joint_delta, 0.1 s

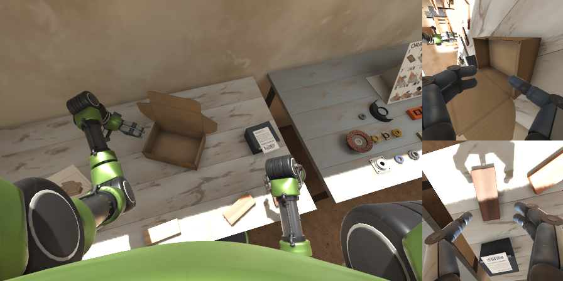R joints -5 -26 124 -39 -93 -97, 310 -265 93, 2 3 -100, -16 99 2, 73, tips 0 -45 146, 12 45 147, -12 45 147. L joints 28 15 85 16 -105 -132, 484 298 143, -17 -80 -57, 28 52 -81, 48, tips 0 33 130, 12 -32 131, -12 -32 131. Torso joints 737. Base. Camera 95 2 902, 44 1 -90, 2 -100 0

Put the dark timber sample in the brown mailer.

R512500496490504481501t500499500i500500500m500500500 L500500500500500500501t500500500i500500500m500500500
